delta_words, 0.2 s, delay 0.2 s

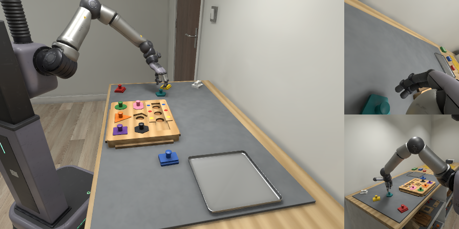R -46 380 1015, 0 100 0, 71 0 -71, 41, tips 12 13 104, 20 66 105, 5 66 105, -9 34 55. Base. Camera 1250, 2 48 88, 100 -3 0

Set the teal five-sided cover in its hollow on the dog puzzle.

R down 26 near 2 close 29t501516500i500485500m500485500r500500500 B500500500
